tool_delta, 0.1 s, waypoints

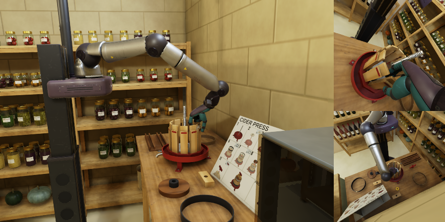R 148 333 1149, 7 99 13, -89 1 45, 24, tips 15 27 125, 24 66 126, 7 66 125, -9 40 65, -21 40 58. Base. Camera 515, -1 20 98, 100 3 0

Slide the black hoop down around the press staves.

R500500498500500500501t500500500i500500500m500500500r500500501l500499501 B500500500
